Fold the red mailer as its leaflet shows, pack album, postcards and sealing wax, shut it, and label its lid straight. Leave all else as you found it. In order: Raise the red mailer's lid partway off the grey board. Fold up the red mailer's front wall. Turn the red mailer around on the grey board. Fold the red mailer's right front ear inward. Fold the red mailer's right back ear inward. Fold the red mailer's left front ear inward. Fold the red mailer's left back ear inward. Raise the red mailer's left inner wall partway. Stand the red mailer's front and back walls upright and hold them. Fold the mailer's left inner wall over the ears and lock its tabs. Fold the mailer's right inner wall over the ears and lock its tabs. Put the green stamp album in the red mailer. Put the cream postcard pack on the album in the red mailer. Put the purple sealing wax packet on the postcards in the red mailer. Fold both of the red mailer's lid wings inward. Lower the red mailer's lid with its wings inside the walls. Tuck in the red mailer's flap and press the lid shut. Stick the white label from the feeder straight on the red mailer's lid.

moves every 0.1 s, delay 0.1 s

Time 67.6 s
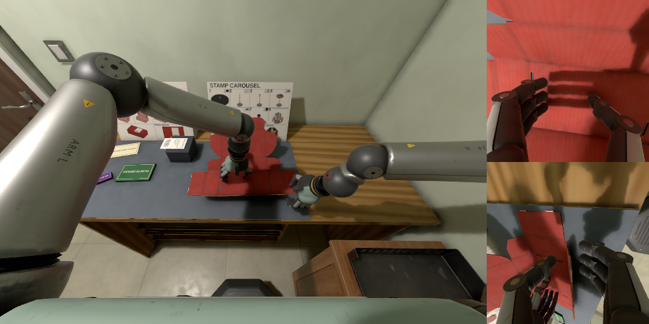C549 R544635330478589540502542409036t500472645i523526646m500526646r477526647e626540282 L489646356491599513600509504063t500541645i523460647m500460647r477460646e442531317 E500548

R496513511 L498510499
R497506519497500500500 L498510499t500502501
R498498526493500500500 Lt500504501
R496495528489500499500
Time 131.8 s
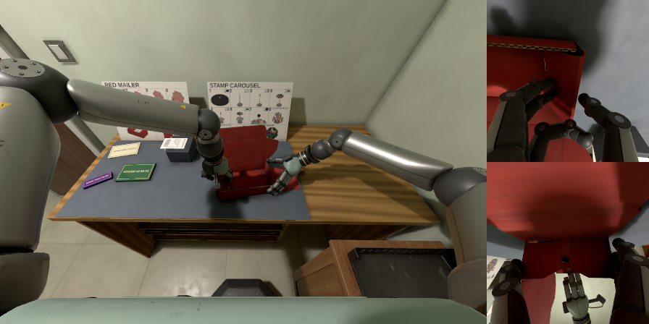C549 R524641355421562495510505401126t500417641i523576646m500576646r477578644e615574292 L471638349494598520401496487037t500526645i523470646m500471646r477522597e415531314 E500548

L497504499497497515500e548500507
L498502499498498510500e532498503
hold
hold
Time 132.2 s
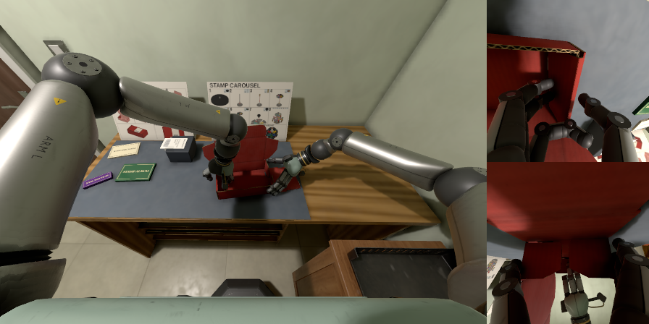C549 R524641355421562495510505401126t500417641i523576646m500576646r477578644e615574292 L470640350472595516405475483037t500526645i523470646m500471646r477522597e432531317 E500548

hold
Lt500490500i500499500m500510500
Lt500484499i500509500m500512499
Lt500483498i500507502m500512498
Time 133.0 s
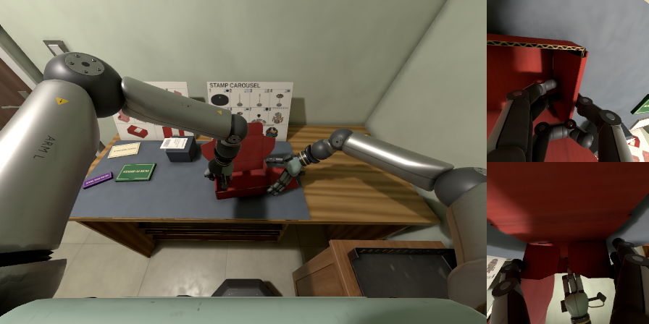C549 R524641355421562496510505401126t500418641i523576646m500575646r477577645e616574292 L470640350472595516405475483013t500513645i523476648m500481646r477522597e432531317 E500548

Lt500479491i500502500
Lt500477489i500503500
Lt500477487i500504500
hold
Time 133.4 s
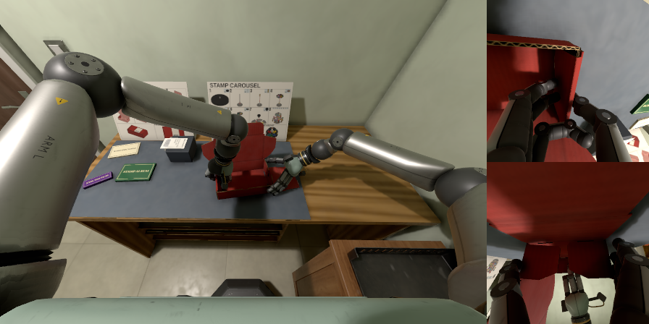C549 R525641355421562496509505401126t500418641i523576646m500575646r477578645e616574292 L469639350472594516405474483009t500508645i523477649m500481646r477522597e432531317 E500548

hold
L502501499t500499497
L502502499t500499496
L501502499t500498495
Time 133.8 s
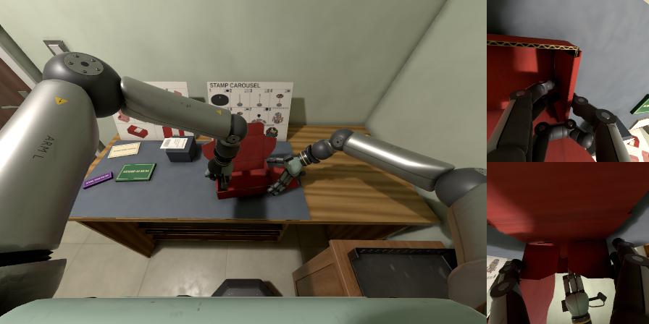C549 R525641355421562496509505401126t500418641i523576646m500575646r477578645e616574292 L469640350472595516405475483008t500506644i523476650m500480646r477522597e432531317 E500548

L500502499t500493494i500503500m500512496
Lt500487493i500503500
Lt500483493i500504501m500509497
hold
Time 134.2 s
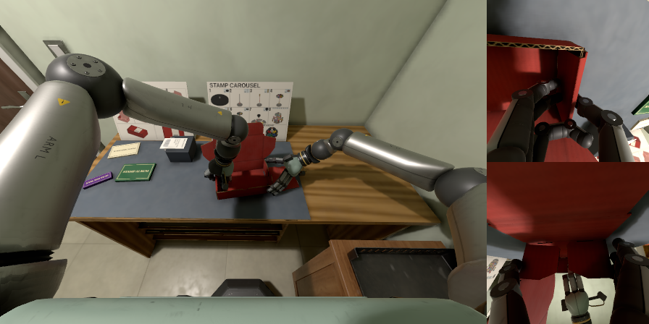C549 R524641355421562496509505401126t500418641i523576646m500575646r477577645e616574292 L470640350472595516405475483009t500512643i523480649m500485645r477522597e433531317 E500548

hold
hold
L502503500
L502506500t500488494
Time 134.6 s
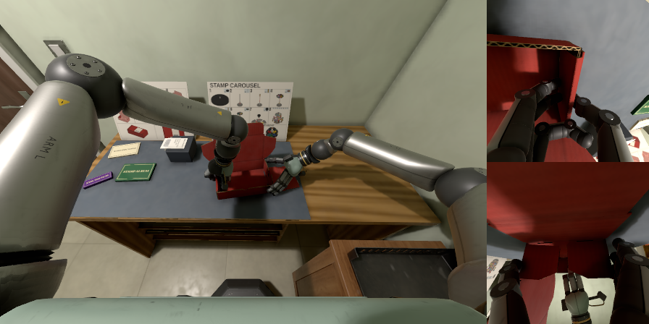C549 R525641355421562496509505401126t500418641i523576646m500575646r477577645e616574292 L470640350472594516405475483006t500509643i523481651m500485645r477522597e433531317 E500548

L503508499t500488495
Rt500503502r500499501 L503510499i500503500
Li500503500m500504499
L502507499t500487494i500504500m500504499r500499504
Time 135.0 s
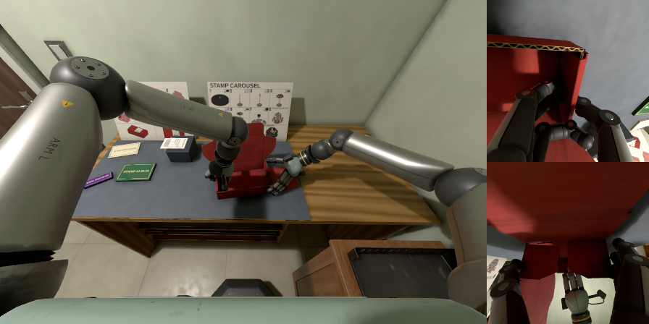C549 R525641355421562496509505401126t500417641i523576646m500575646r477577645e616574292 L470642350472594517405474482005t500510643i523483651m500487643r477522595e433532318 E500548

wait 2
L502505499r500498505
L502503499r500497507
L502503499r500496509
L502503499r500495510
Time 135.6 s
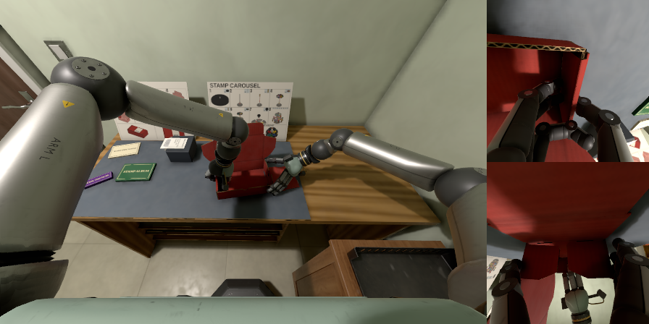C549 R525641355421562496509505401126t500417641i523576646m500575646r477578645e616574292 L470642350472594517405474482005t500510644i523484651m500487643r477523596e433532318 E500548

Lr500494511
hold
Lt500504500i500490501m500492500r500499501
Lt500517501i500490500m500493498r500498501
Lt500516500m500493498
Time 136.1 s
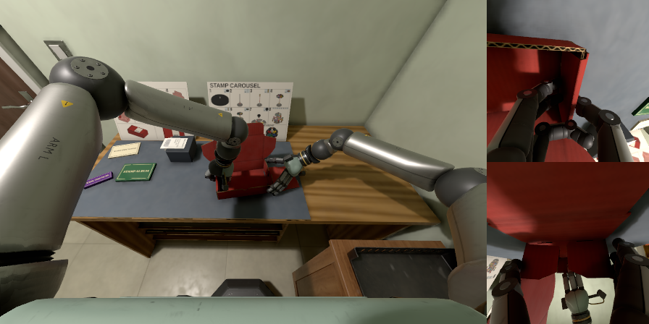C549 R525641355421562496509505401126t500417641i523576646m500575646r477578645e616574292 L470641350472594517405475482007t500511644i523482652m500486644r477523597e433532318 E500548

Lt500515500i500492499m500493498r500497504
Lt500517499i500491499m500490500
Lt500518500i500490499m500488501r500500501
Rt500499499i500505497m500506497r500503497 Lt500512500i500490500m500490501r500501499
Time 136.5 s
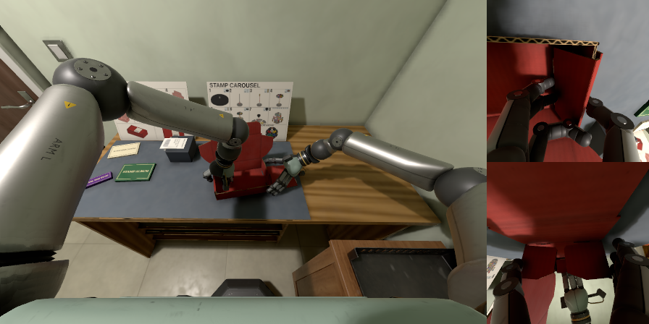C549 R524641355421562495510505401126t500420642i523576646m500575646r477577645e616574292 L470642350472595517405475483038t500531644i523468651m500475642r477520599e433533318 E500548

Rt500499500i500503499m500504499r500502499 Li500497501m500490502
Rt500497498i500504497m500505497r500504497 Li500504502m500489502
Rt500498499 Li500507502m500490501
Ri500502499r500502499 Li500507502m500495501
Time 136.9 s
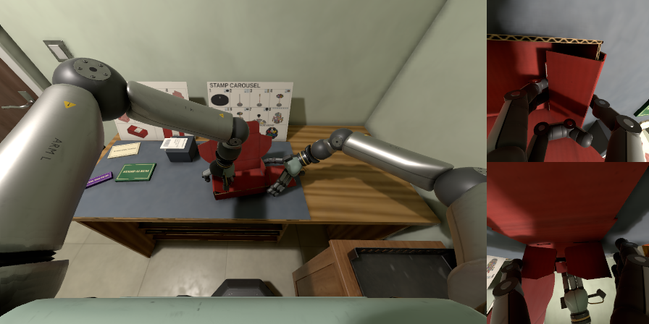C549 R524641355421562495510505401126t500418642i523579644m500579644r477579643e616574292 L471642350472595517405475483060t500540644i523466652m500461644r477521598e433533318 E500548

Li500509501m500503499
Rm500501500 Li500509499m500507499r500501500
Li500506498m500507499
L498498499i500498498r500501501
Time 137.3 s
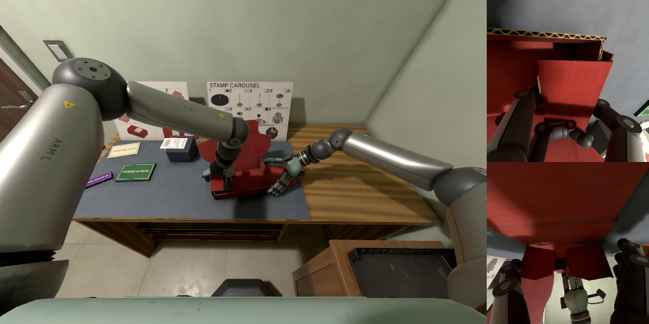C549 R524641355421562495510505401126t500417641i523581643m500581642r477581643e615574292 L471642350472595517405475483059t500540644i523476653m500463643r477522597e433533318 E500548

L498493499i500494500r500500502
L497489499r500499502
L498492498t500500501i500496501m500501500r500499501
Li500498500r500499500
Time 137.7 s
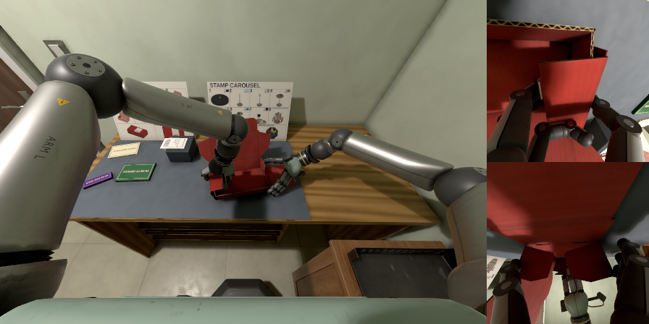C549 R524641355421562495510505401126t500417641i523581643m500581643r477581643e616574292 L470639350472595517405475483056t500540644i523472652m500466643r477522598e433531317 E500548

Lt500499500r500500499
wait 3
L498500499t500499500
Lr500500499
L498500499
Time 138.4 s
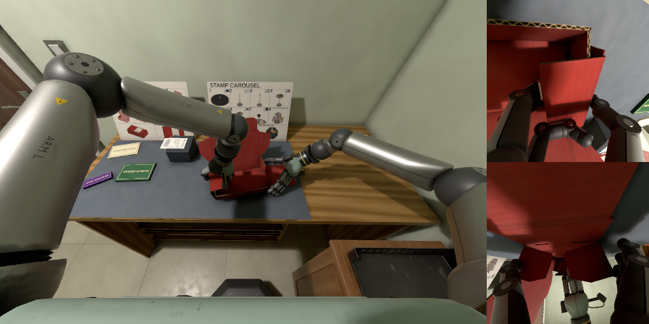C549 R524641355421562495510505401126t500417641i523581643m500581643r477581643e616574292 L470639350472595517405475483056t500540644i523470652m500466643r477522598e432531317 E500548

hold
hold
R498500500499500500500t500501500i500499500m500499500r500499500 Lt500501500
R498501502t500497498i500503498m500503498r500503498
R498501503499499500500t500493495i500506495m500506495r500507495
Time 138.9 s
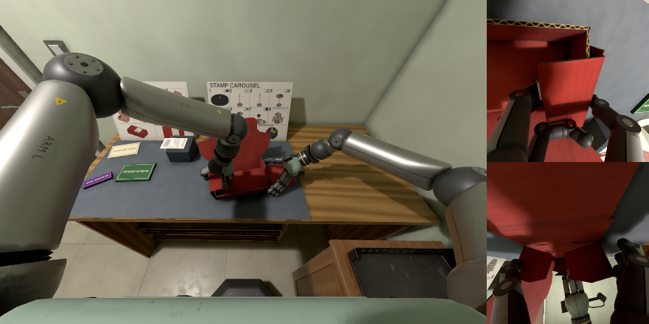C549 R524641355421561495510504401126t500418641i523581643m500581643r477581643e615574293 L470639350472595517405475483055t500539644i523470652m500466643r477522597e432531317 E500548

R498501502498499499500t500490493i500510493m500510493r500511492 Lr500500501
R497501502498499499500t500488491i500512492m500512492r500513491
R497501502499499500500t500488490i500513492m500513492r500512492 L499499499r500500502
R498501502499499500500t500488490i500513492m500513492r500511493
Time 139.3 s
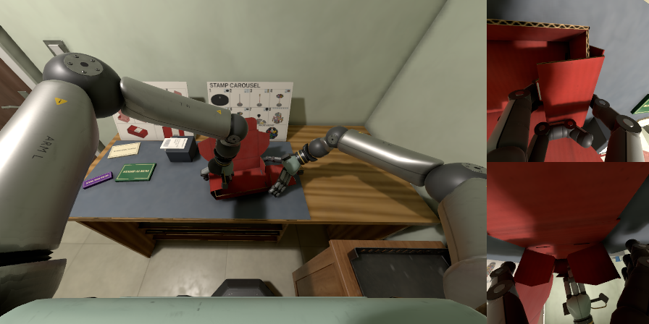C549 R523642357422562492512502401126t500408634i523592636m500592635r477593634e612574295 L470639350472595517405475483056t500540644i523470652m500466643r477522598e432531317 E500548

R498501502498499500500t500491492 Lr500500501
R497500502 Lr500499500
R498501502499499499500 Lr500499499
R498501502498499499500 Lr500499498
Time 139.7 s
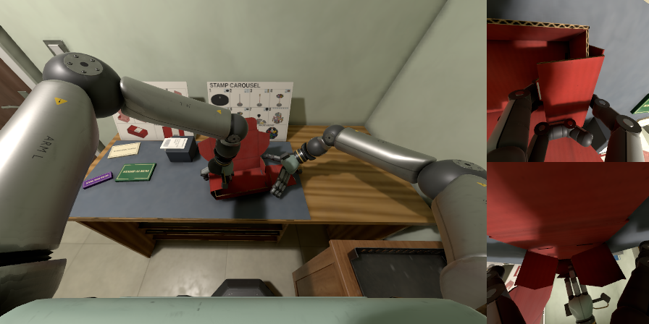C549 R523643358422561490513500401126t500398626i523603629m500603628r477602629e610574297 L470639350472595517405475483056t500540644i523470652m500466643r477522598e432531317 E500548

R497501502 Lr500500497
R498501502499499500500
R498501501499498500500 Lr500501499
R496501500499497499500 Lr500501501
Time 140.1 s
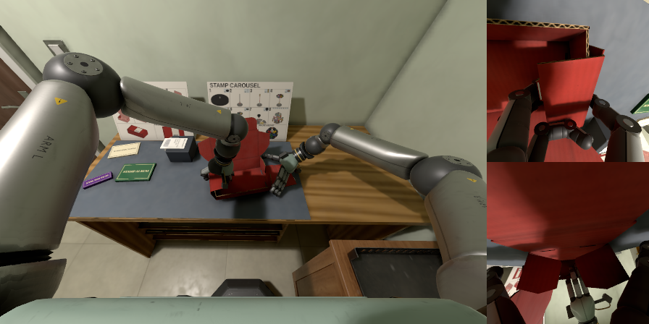C549 R522644359422561487515497401126t500398625i523603629m500603628r477602629e607573300 L470639350472595517405475483056t500540644i523470652m500466643r477521595e432531317 E500548

R494500499500495499500
R493499498500494500500 Lr500500503
R494500498500494500500 Lr500500501
R494500498500494500500 Lr500499502
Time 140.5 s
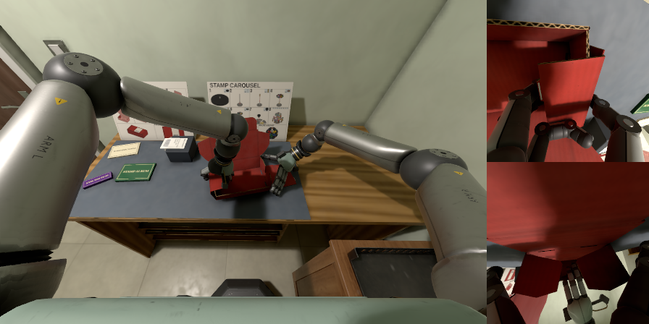C549 R520644359424561480522496403126t500398625i523603629m500603628r477603628e602572304 L470639350472595517405475483056t500540644i523470652m500466643r477522597e432531317 E500548

R494499498500495500500 Lr500499501
R496499498500497500500
Lr500499500
Lr500499499
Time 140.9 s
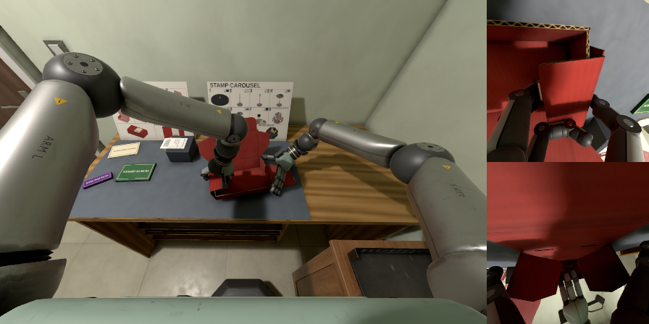C549 R519644359425561475529497404126t500398625i523603629m500603628r477603628e597570307 L470639349472595517405475483056t500540644i523470652m500466643r477522598e432531317 E500548

hold
Rt500502501i500498501m500498501 Lr500500499
R500499497t500505505i500493504m500494504
R500498496501502500500t500509508i500490506m500490506 Lr500501500
R500498495t500511510i500489507m500488507 Lr500502500
R500498494501502500500t500512510i500489507m500488508 Lr500502501
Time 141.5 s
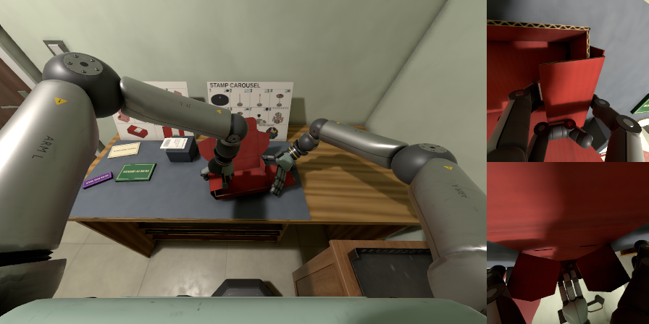C549 R519644358425561477527497404126t500401628i523596633m500597632r477602628e599571306 L470639349472595517405475483056t500540644i523470652m500466643r477521597e432531317 E500548

R500497495501502500500i500490507m500489508 Lt500499500
R499497495501502500500t500498498i500491506m500489508 Lr500500501
R499497495502502500500i500490506m500488507 Lt500498500r500499500
R499497494502502500500i500489506m500499500 Lt500497500
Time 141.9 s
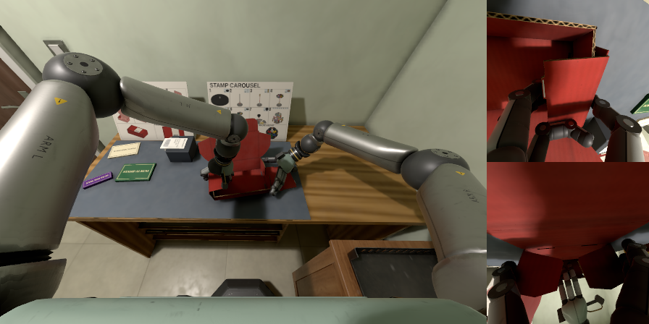C549 R519643357424562480524498403126t500410636i523585640m500585640r477602628e603572303 L470639349472595517405475483056t500540645i523470652m500466643r477523598e432531317 E500548

R499497495501502500500i500488504 Lt500496500
R499498496501502500500i500488503 Lt500496500
R499498495501502501500i500492501 Lt500496500
R500498495501502501500t500501500i500499500m500499500
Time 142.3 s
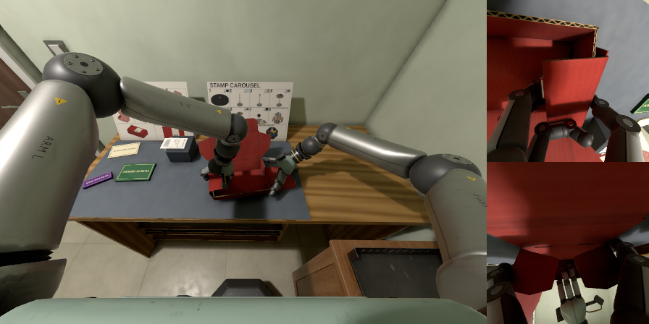C549 R519643355423562483521500402126t500405632i523571646m500584641r477602628e607573300 L470639350472595517405475483055t500539645i523470652m500466643r477522598e432531317 E500548

R500497495501502500500t500506504i500499501m500497502r500498502 Lt500498500
R500497495502502500500t500511507i500496502m500494503r500496503 Lt500500499r500499499
R499497495502502500500t500512508i500492503m500493504r500495504 Lt500502500
R499497494501502500500t500510506 Lt500504499
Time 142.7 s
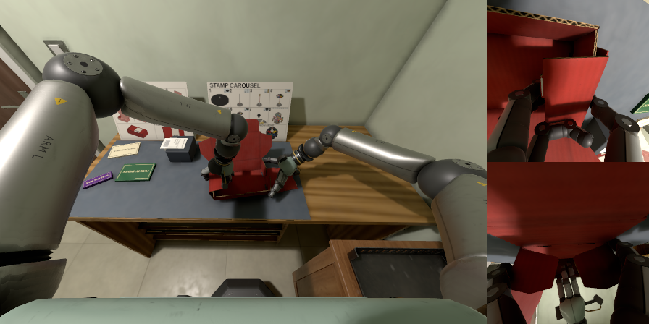C549 R520642353423562487518502402126t500408633i523570646m500583641r477601630e610573297 L470639350472595517405475483054t500538645i523470652m500466643r477522597e432531317 E500548

R499498495501502500500t500518510i500482501m500483507r500484509 Lt500504500
R499498495502502501500i500483500m500484506 Lr500500501
R500497496502502501500i500485500m500485505r500487507 Lt500501500
R500498495501502500500t500515507i500488499m500485502r500490505 Lt500498501
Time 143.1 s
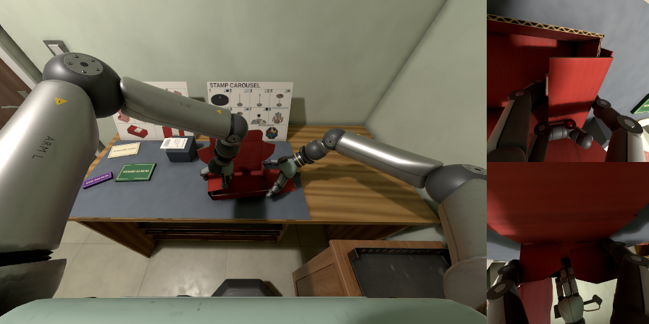C549 R520641352422561490515504401126t500419641i523558648m500573646r477588638e613574294 L470639350472595517405475483058t500542644i523470652m500466643r477521597e432531317 E500548

R499498495501502500500i500487500m500488502r500493504 Lt500495500
R499498495501502500500t500514506i500486500 Lt500492500
Rt500513506i500484501m500494502 Lt500490500
Lt500491500
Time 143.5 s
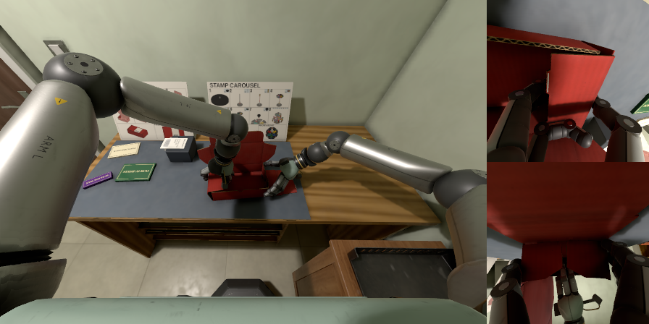C549 R520641350421561494511505401126t500420642i523559646m500568646r477578643e616575291 L470639350472595516405475483056t500540645i523470652m500466643r477521597e432531317 E500548

hold
Lt500495499
Lt500498499
Lt500501499
Lt500504498i500493498m500494502
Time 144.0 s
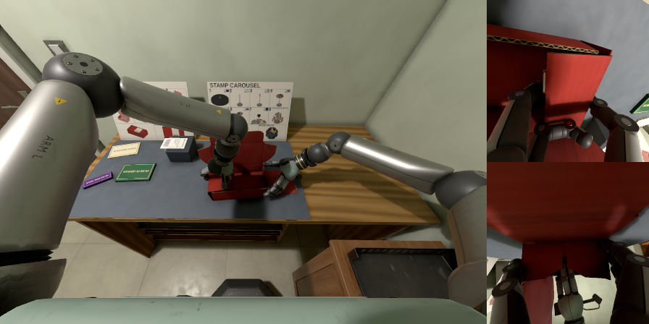C549 R520641350421561494511504401126t500419642i523559646m500568647r477578643e616575291 L469639350472595516405475483053t500537645i523470652m500466643r477521597e432531317 E500548

Lt500505498i500492498m500487501
Lt500505499i500491498m500487501
Lt500503500i500489499m500488501
Lt500499502i500488499m500492501
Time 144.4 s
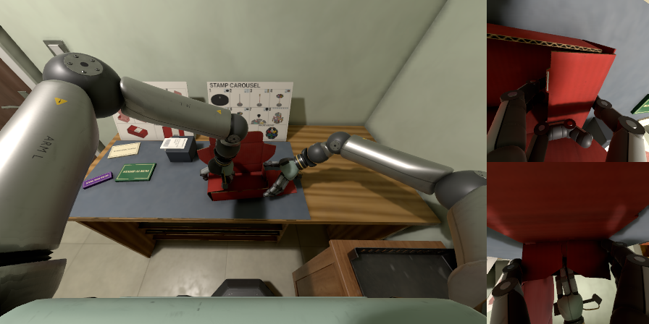C549 R520641350421561494511505401126t500419642i523559646m500568647r477578643e616575291 L470639350472595517405475483070t500542643i523462650m500455645r477521597e432531317 E500548

Lt500497502i500488498m500494501
Li500488498m500494501
Lt500496500i500489497m500494501
Lt500495500
